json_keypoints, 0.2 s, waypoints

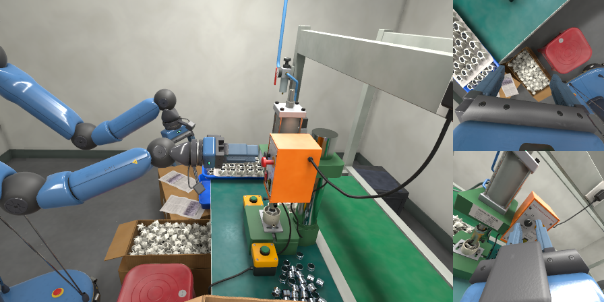R 876 -88 1127, 100 0 0, 0 -64 77, 31. L 675 217 952, 25 -2 -97, -74 -65 -18, 94. Camera 765 -667 1436, 7 89 -46, 100 -6 4
{"right": {"points": [756.5, -88.1, 1127.4, 876.4, -72.1, 1107.6, 876.5, -104.6, 1146.5]}, "left": {"points": [644.4, 219.3, 1068.3, 632.8, 179.5, 942.1, 717.0, 253.6, 962.5]}}

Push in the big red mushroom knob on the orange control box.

{"right": {"points": [746.6, -102.9, 1126.7, 866.6, -96.8, 1118.9, 866.6, -109.6, 1134.2]}, "left": {"points": [644.2, 219.3, 1068.5, 632.7, 179.4, 942.2, 716.9, 253.6, 962.7]}}
